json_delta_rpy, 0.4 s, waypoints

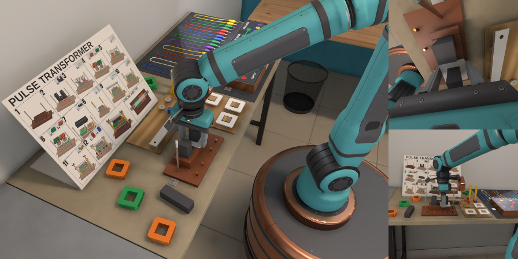R 532 -7 43, -3 -7 -100, 87 -49 0, 57. Camera 575 638 726, -5 -71 -70, -100 8 0

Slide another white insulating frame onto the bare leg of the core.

{"arm": {"position": {"x": -0.5, "y": -0.9, "z": 12.0}, "rotation": {"roll": 0.4, "pitch": 0.2, "yaw": 0.5}, "grip": 0.63}}
